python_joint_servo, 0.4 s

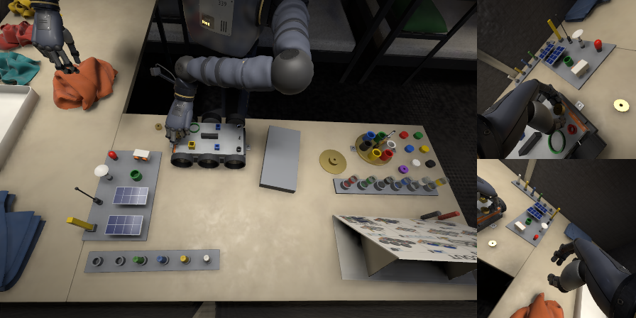R joints 97 77 -79 119 89 -69 19, 481 -291 243, 0 0 -100, 91 42 0, 25, tips 15 27 124, 24 67 125, 6 67 125, -10 40 66, -21 39 59. L joints 101 21 -114 119 53 -79 113, 475 31 80, 0 -1 -100, -99 -10 0, 31, tips 15 -24 124, 24 -70 125, 7 -70 125, -10 -41 59, -22 -40 54. Torso joints 701. Base. Camera 806 360 744, -44 -14 -89, -41 91 6
right.servo_j([1.691, 1.338, -1.381, 2.076, 1.545, -1.213, 0.340])
right.gripper.move(0.025)
right.move_thumb(0.015, 0.027, 0.124)
right.move_index(0.024, 0.067, 0.125)
right.move_middle(0.006, 0.067, 0.125)
right.move_ring(-0.010, 0.040, 0.066)
right.move_little(-0.021, 0.039, 0.059)
left.servo_j([1.763, 0.359, -1.990, 2.074, 0.922, -1.373, 1.976])
left.gripper.move(0.031)
left.move_thumb(0.015, -0.024, 0.124)
left.move_index(0.024, -0.070, 0.125)
left.move_middle(0.007, -0.070, 0.125)
left.move_ring(-0.010, -0.041, 0.059)
left.move_little(-0.022, -0.040, 0.054)
torso.move(0.701)
base.move(0.000, 0.000, 0.000)

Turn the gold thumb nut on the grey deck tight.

right.servo_j([1.692, 1.338, -1.381, 2.075, 1.546, -1.213, 0.340])
left.servo_j([1.671, 0.148, -1.879, 1.802, 1.245, -1.803, 2.546])
left.gripper.move(0.029)
left.move_thumb(0.015, -0.026, 0.124)
left.move_index(0.024, -0.068, 0.125)
left.move_middle(0.007, -0.068, 0.125)
left.move_ring(-0.010, -0.040, 0.065)
left.move_little(-0.021, -0.039, 0.059)
